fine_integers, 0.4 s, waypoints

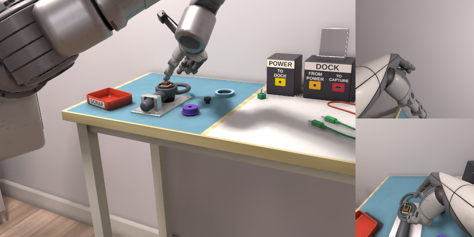R 553 51 891, -18 64 -74, 96 27 0, 28, tips 14 20 134, 16 81 135, 7 47 80, -11 44 71. L 386 530 1108, 84 -54 4, -54 -83 17, 104, tips 9 10 133, 25 -112 135, 6 -113 135, -11 -113 131. Base. Camera -121 -846 1185, 56 75 -36, 78 -62 -7
55264,5087,89055,-15046,-19907,-5758,2767,1363,2025,13371,1585,8121,13525,690,4703,7985,-1066,4356,7090,38602,53001,110751,18360,-3698,18230,10370,877,989,13310,2492,-11246,13485,647,-11254,13532,-1140,-11325,13128,0,0,0

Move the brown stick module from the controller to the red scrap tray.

55184,5338,88923,-15079,-19883,-5774,2453,1363,2325,13371,1585,7821,13525,688,4662,7987,-1083,4379,7075,38646,53129,110671,18348,-3704,18236,10370,878,987,13310,2493,-11248,13484,647,-11252,13532,-1140,-11324,13129,-12,77,2
